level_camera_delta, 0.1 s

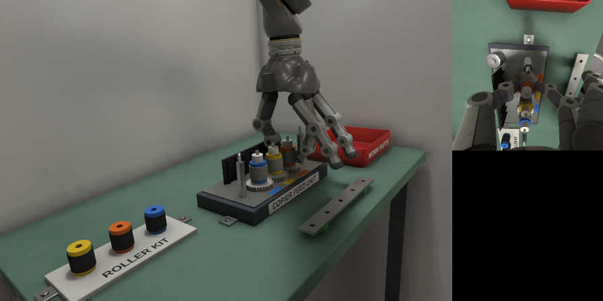R 104 203 629, 0 100 0, 74 0 -67, 25, tips 0 -26 175, 30 109 168, 0 21 177, -30 109 168. Camera 276, -3 30 96, 100 9 0

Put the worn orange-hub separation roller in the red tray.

R500497500500500500485t500517494i500492505m500473489r500492505
